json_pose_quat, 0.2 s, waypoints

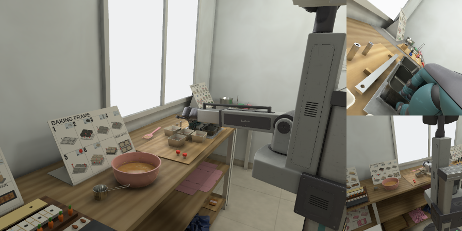R 732 -161 47, 10 -30 -95, 28 -90 32, 0, tips 14 40 122, 23 54 121, 6 52 123, -8 29 64, -17 31 57. Base. Camera -259 1168 570, 65 -72 -25, -74 -68 4
{"arm": {"position": [0.732, -0.161, 0.047], "rotation": [0.159, 0.976, 0.149, 0.029], "gripper": 0.000, "thumb": [0.014, 0.040, 0.122], "index": [0.023, 0.054, 0.121], "middle": [0.006, 0.052, 0.123], "ring": [-0.008, 0.029, 0.064], "little": [-0.017, 0.031, 0.057]}, "base": [0.000, 0.000, 0.000]}

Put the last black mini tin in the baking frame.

{"arm": {"position": [0.732, -0.161, 0.049], "rotation": [0.162, 0.974, 0.154, 0.030], "thumb": [0.014, 0.041, 0.121], "middle": [0.006, 0.051, 0.123], "ring": [-0.008, 0.029, 0.063], "little": [-0.016, 0.031, 0.057]}}
